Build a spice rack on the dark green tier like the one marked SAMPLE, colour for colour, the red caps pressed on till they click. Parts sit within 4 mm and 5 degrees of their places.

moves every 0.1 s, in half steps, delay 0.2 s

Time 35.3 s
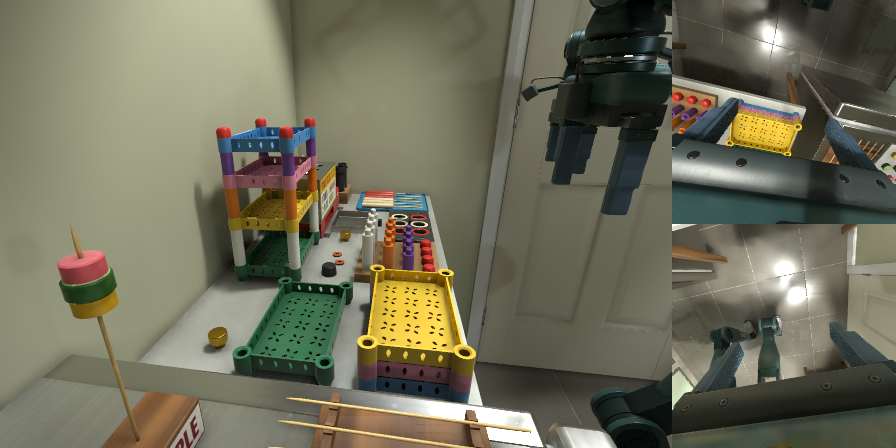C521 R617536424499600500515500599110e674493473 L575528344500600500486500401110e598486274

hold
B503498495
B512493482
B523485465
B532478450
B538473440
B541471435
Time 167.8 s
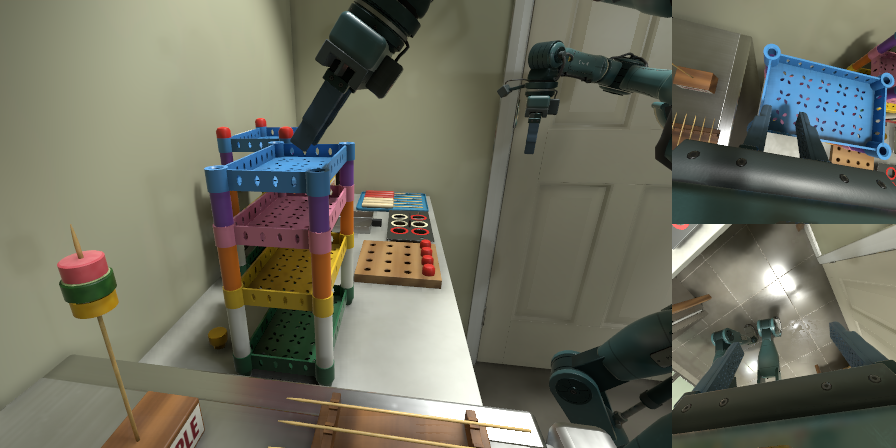C521 R626536474499600500548500588110e696493502 L498512351443582512521500598032e567488284

L585516583499506497500
L580532579500506500500e485486535
L573550574
L567568567501504498500
L559584560501504498500
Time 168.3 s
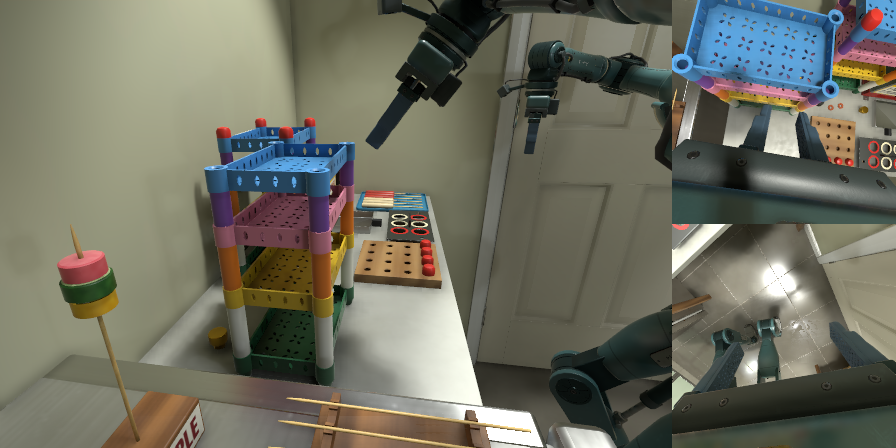C521 R626536474499600500548500588110e696493502 L520518373444582514525501597032e563485292

L553592554501504498500
L550596550500504500500
L548596548500504500500
L548598548e480532559
L548598548500504500500e483534564
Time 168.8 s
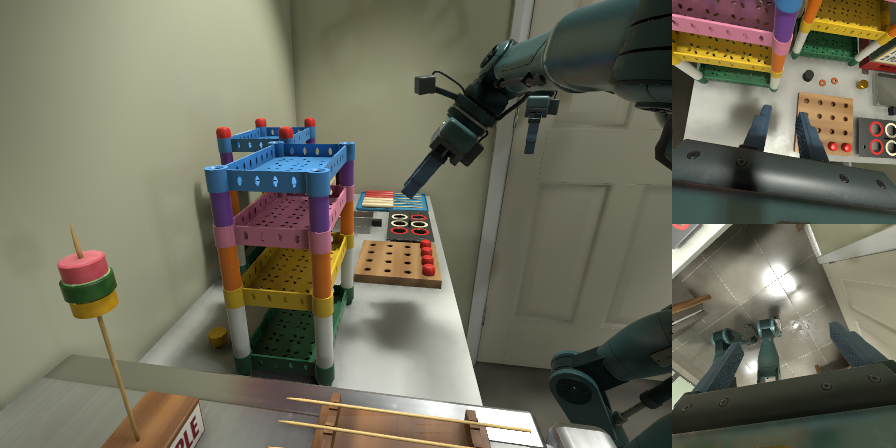C521 R626536474499600500548500588110e696493502 L535543388445582516528500596032e557492305

L548596550500504500500e486542567
L547592547e488548566
L544586542501502498500e495546564
L534568534500504500500
L523548524
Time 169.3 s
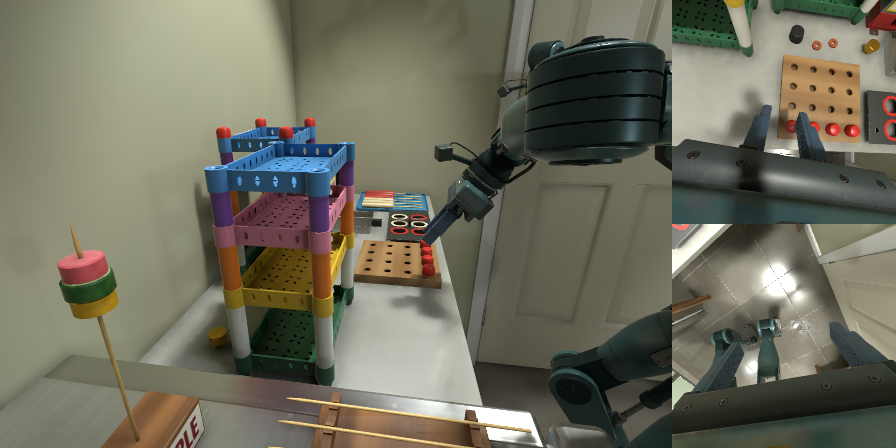C521 R626536474499600500548500588110e696493502 L547569401446582517530500595032e553504323

L514526514
L507512505
hold
hold
hold
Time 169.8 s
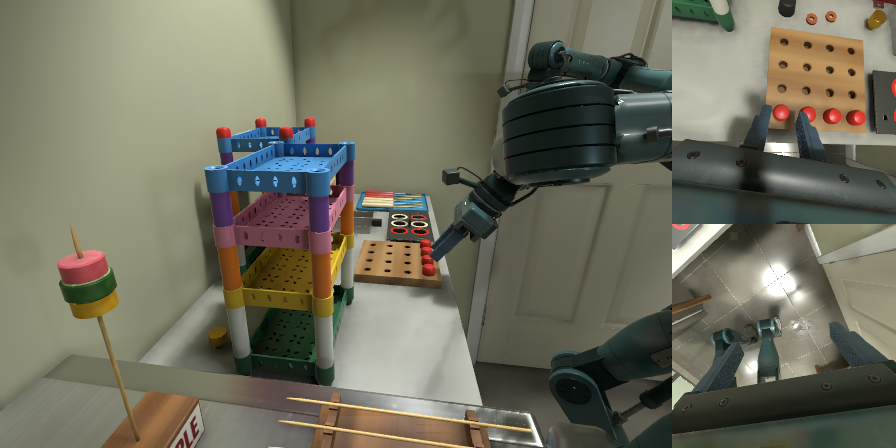C521 R626536474499600500548500588110e696493502 L551576404446582518532501595032e553508329

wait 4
L491504501
L482510504
L482520504
L488526504
L493528502
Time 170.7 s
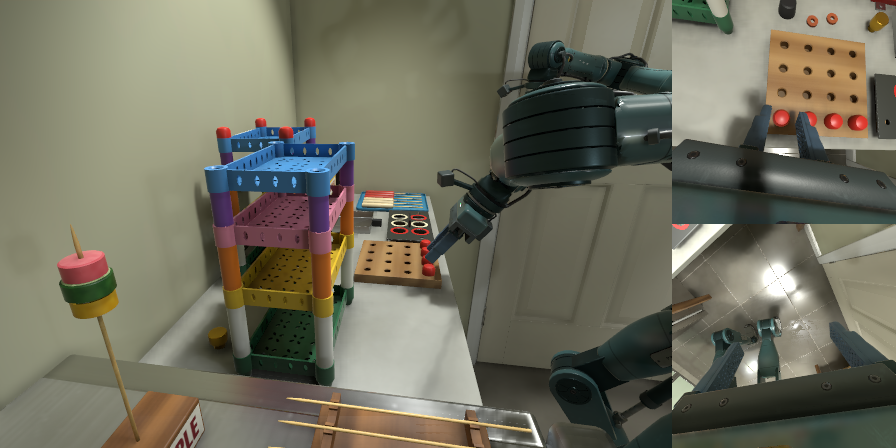C521 R626536474499600500548500588110e696493502 L548578405446582518532501595032e553509328

L497526501
L502524501
L502518501
L500510500
L500504500500500500468
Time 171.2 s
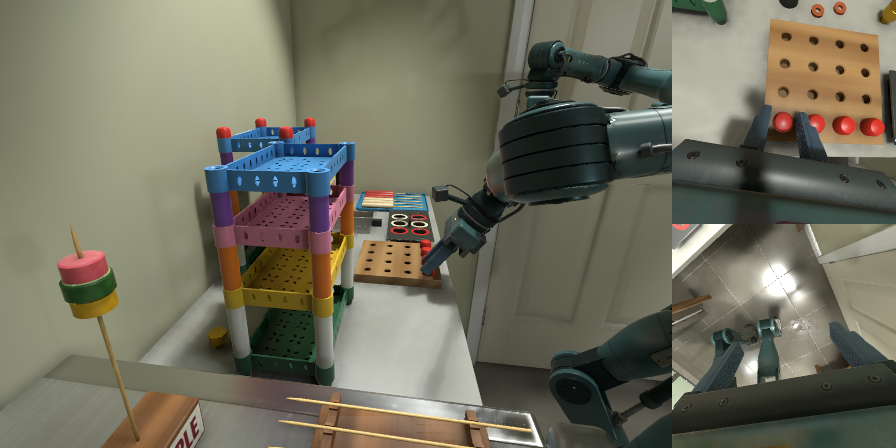C521 R626536474499600500548500588110e696493502 L547585405445582518532501595032e554513329

hold
hold
hold
hold
hold
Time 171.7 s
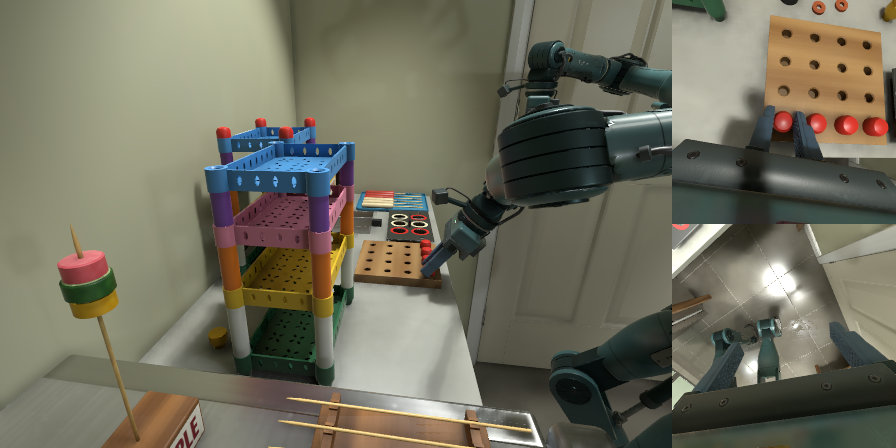C521 R626536474499600500548500588110e696493502 L547585405445582518532501595024e554514329

L500496500
L500484500
L500468500
L500442500e495462490
L497416501e495446490
L492400499e495442483
L482392496e499442474
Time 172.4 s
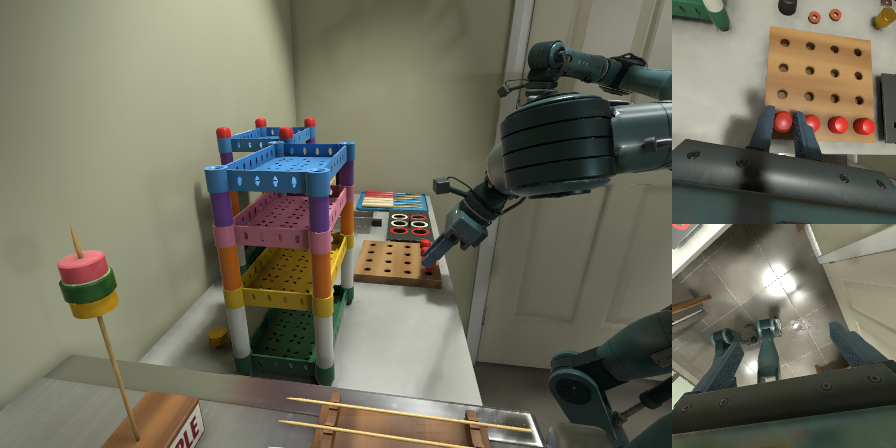C521 R626536474499600500548500588110e696493502 L547575405445582518532500595024e553506328

L471390491e502444471
L459396489e505446468
L449400488
L442402485
L438404483
